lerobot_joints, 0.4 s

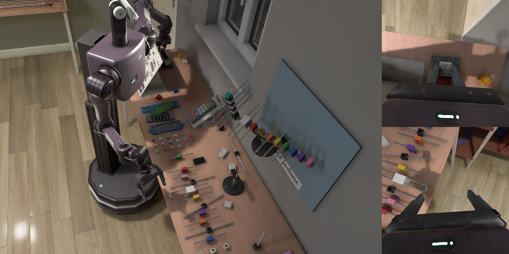R joints -7 -5 36 120 -40 -80 28, 436 -399 109, 45 -19 -88, -39 -92 0, 110. L joints 71 125 -125 75 -42 6 0, -76 747 70, -19 20 -96, 71 70 0, 30. Torso joints 748. Base. Camera 797 -1141 1448, -20 66 -73, 92 37 9
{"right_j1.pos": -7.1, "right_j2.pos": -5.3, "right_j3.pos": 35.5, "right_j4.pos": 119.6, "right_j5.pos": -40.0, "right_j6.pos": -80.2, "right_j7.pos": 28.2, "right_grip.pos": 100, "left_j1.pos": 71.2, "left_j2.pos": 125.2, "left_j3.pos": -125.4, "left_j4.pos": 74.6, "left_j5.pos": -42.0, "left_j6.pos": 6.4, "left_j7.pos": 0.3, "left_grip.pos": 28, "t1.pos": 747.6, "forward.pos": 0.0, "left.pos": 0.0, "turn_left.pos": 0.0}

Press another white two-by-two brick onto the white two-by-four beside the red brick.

{"right_j1.pos": -7.3, "right_j2.pos": -5.2, "right_j3.pos": 35.2, "right_j4.pos": 119.9, "right_j5.pos": -39.9, "right_j6.pos": -80.3, "right_j7.pos": 28.5, "right_grip.pos": 100, "left_j1.pos": 73.1, "left_j2.pos": 123.6, "left_j3.pos": -128.4, "left_j4.pos": 72.6, "left_j5.pos": -40.7, "left_j6.pos": 6.9, "left_j7.pos": 0.5, "left_grip.pos": 18, "t1.pos": 747.5, "forward.pos": 0.0, "left.pos": 0.0, "turn_left.pos": 0.0}
